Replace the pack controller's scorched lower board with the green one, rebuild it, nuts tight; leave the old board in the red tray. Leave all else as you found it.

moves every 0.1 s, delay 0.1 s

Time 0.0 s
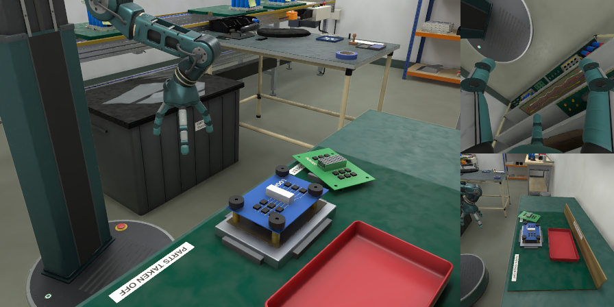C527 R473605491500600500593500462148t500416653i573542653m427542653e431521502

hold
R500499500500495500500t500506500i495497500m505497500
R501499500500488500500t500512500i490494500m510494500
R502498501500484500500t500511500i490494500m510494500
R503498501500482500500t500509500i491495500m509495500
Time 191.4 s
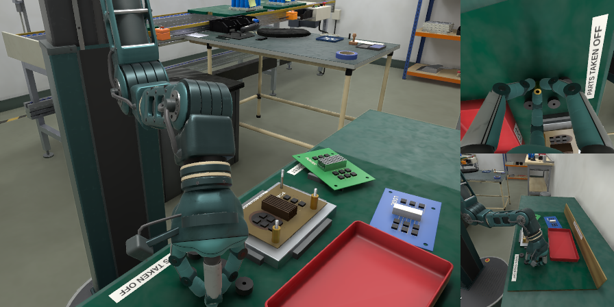C527 R498597348500600500486500599014t500486652i513507652m486508652e464551423

hold
hold
hold
R500491500
R500481500
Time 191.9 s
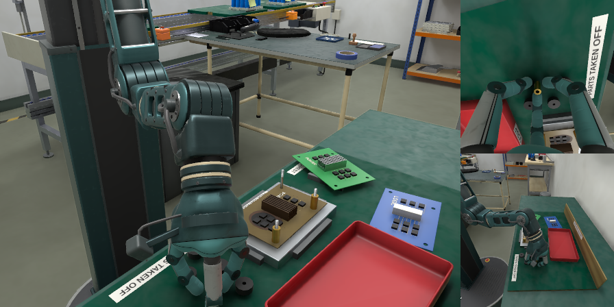C527 R498597348500600500486500599022t500481652i517510652m483510652e464551423

R500474500
R500472501
R502472509
R505476519
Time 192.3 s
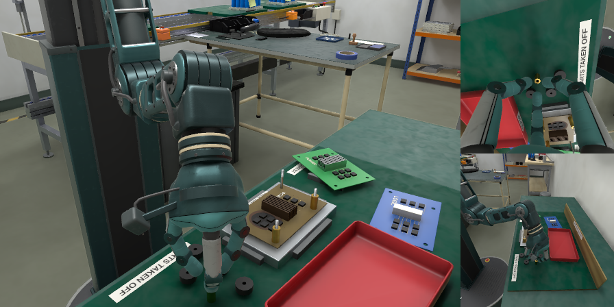C527 R498586348500600500486500599022t500481652i517510652m483510652e465550421

R508487532
R511497542
R512501547
R511501547
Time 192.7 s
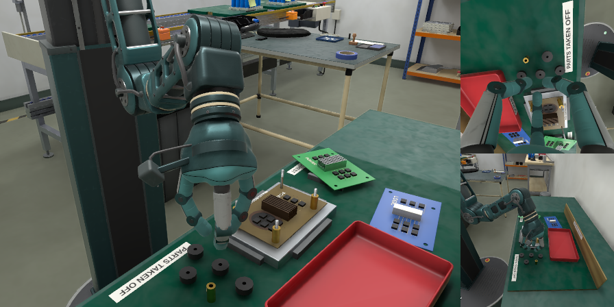C527 R501580361500600499486501599022t500481652i517510652m483510652e465552427

R510502542
R508502534
R506501523
R504501515
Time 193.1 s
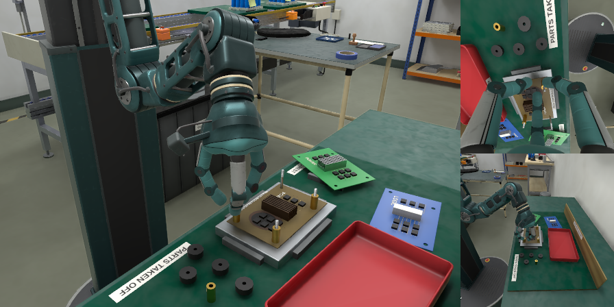C527 R506580379500600499486501599022t500481652i517510652m483510652e461554437

R502500508
hold
hold
hold
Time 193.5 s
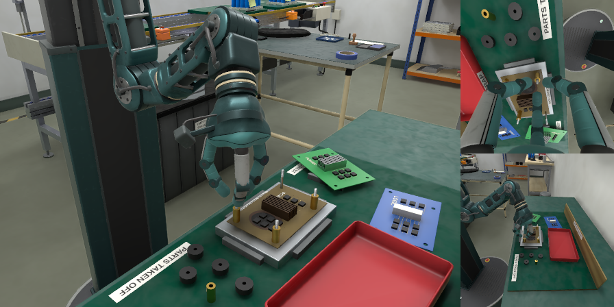C527 R507581384500600500486500599022t500481652i517510652m483510652e460554439

hold
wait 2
R500506500
R500512501
R500516501
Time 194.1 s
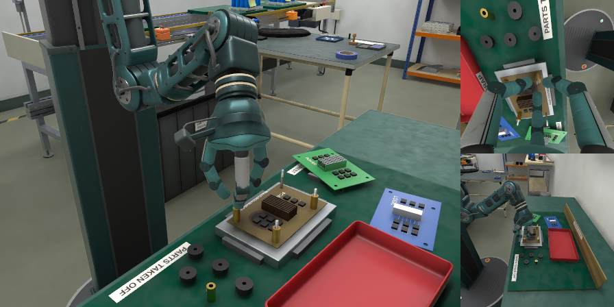C527 R507582384500600500486500599022t500481652i517510652m483510652e460554439

R500516500
R500514500
R500510500t500502500i498499500m502499500
R500506500t500505500i497498500m504498500
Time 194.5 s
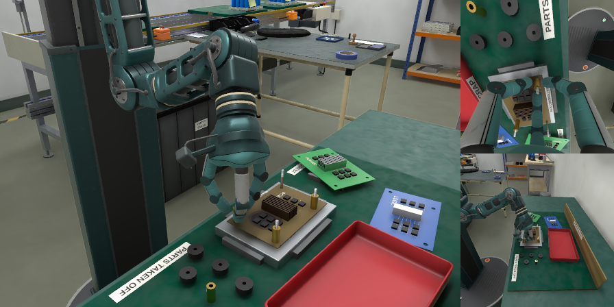C527 R507589384500600500486500599022t500481652i517510652m483510652e458555441

R500503500
Rt500505500i496498500m504498500
Rt500505500i496498500m504497500
Ri496498500m504498500
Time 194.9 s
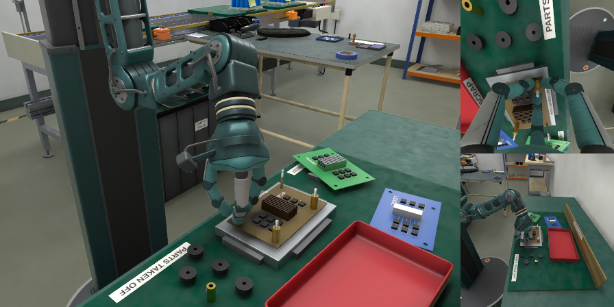C527 R507590384500600500486500599012t500486652i513508652m487507653e457555442

Rt500505500i496498500m505497500
Rt500502499i498499499m503498498
Rt500505497i494497496m507496496
Rt500508495i490494493m510494493
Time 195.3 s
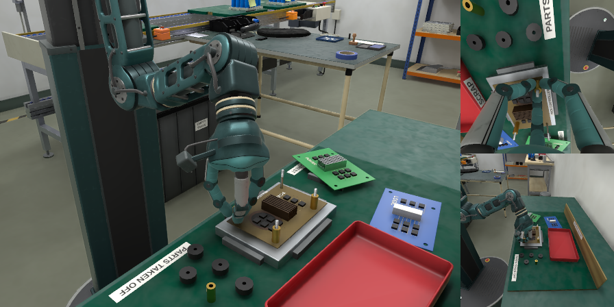C527 R507590384500600500486500599009t500488653i512507653m489506653e457555442

Rt500509495i489494493m511494493
Rt500508496
Ri490494495m510494494
hold
hold
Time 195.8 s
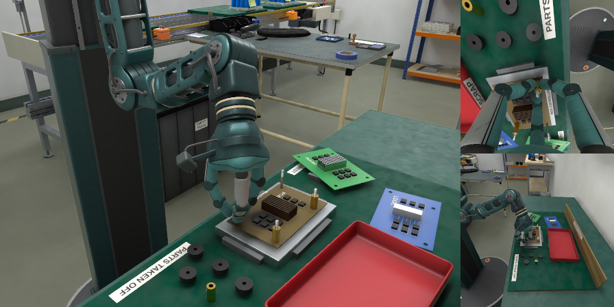C527 R507590384500600500486500599007t500489652i511506652m490506652e457555442

R500492500
R500483500
R500476500
R498473500
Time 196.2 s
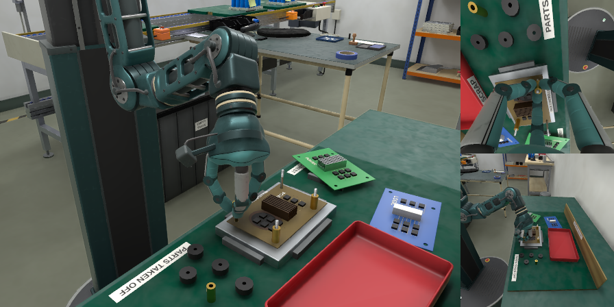C527 R507586384500600500486500599007t500489652i511506652m490506652e458555441

R493475495
R485479489
R475487481500501500500
R467496475
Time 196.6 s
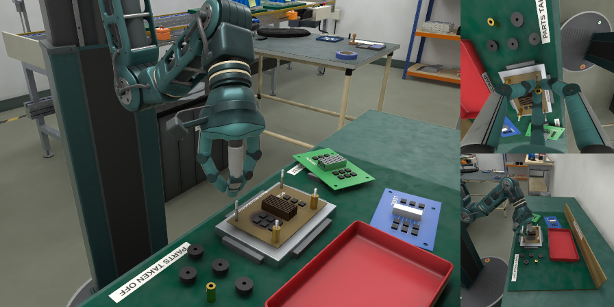C527 R504576382500600500486500599007t500489652i511506652m490506652e461554437

R462500473500501500500
R462501473
R467505475500501501500
R473510479
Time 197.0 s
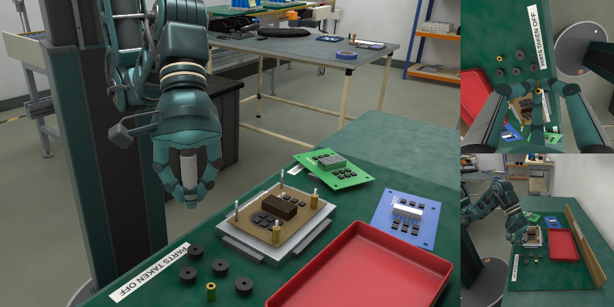C527 R488575370501600500487500599007t500489652i511506652m490506652e458554435

R482521487500501500500
R491530494
R497532498499501500500
R499529500
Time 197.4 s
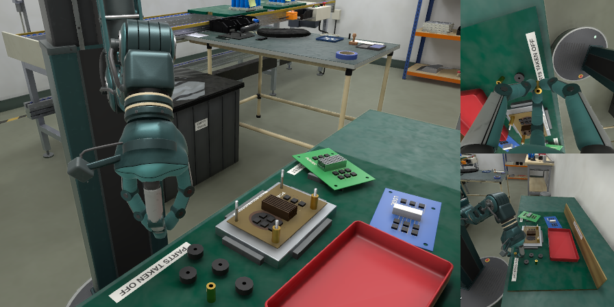C527 R479584364501600501488499599007t500489652i511506652m490506652e455555436

R500522500499501501500
R500514500
R500507500500501500500
hold
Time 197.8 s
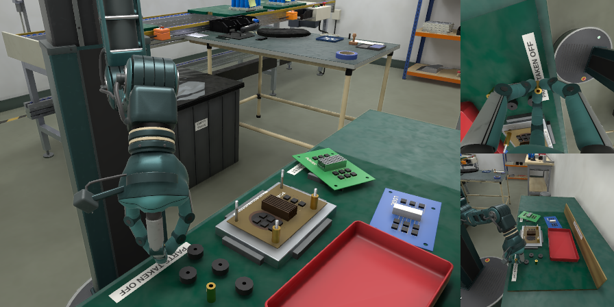C527 R479594364500600500490500599007t500489652i511506652m490506652e454555440

hold
Ri490493494m510495495
hold
hold
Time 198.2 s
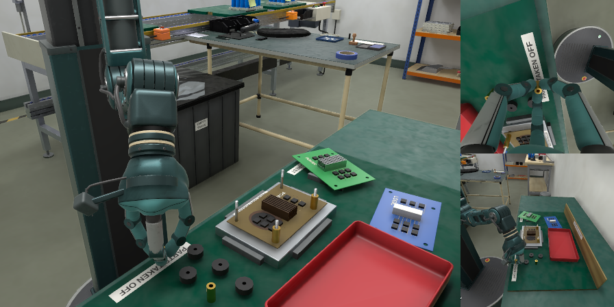C527 R479594364500600500490500600007t500489652i511506652m490506652e454555440

R501499500
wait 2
R500500500
hold
R500502500
R500505500
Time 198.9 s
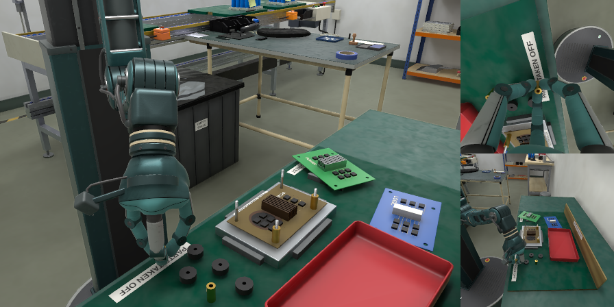C527 R479594364500600500490500600007t500489652i511506652m490506652e454555440

R500506500
R500505500
R500503500t500504498i495496497m505497497
R500502500t500499500i499500500m501500500
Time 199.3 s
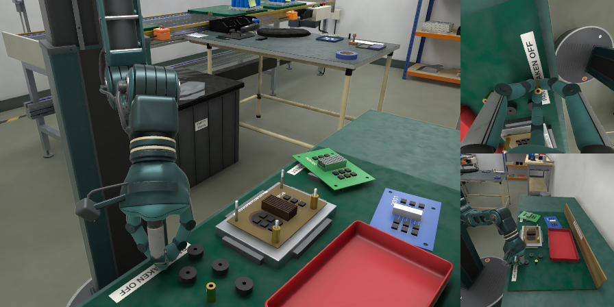C527 R479596364500600500490500600007t500489652i511506652m490506652e454555440

Ri501500500m499500500
Rt500498500i501501500m499501500
Rt500501500i500500499m500500499
Rt500500499i500500499
Rt500495500i505503500m495503500
Rt500493500i506504500m494504500
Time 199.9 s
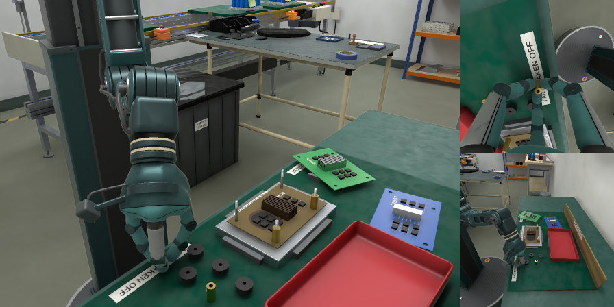C527 R479597364500600500490500600010t500488652i512507652m488507652e454555441

hold
Ri501501500m498501500
hold
hold
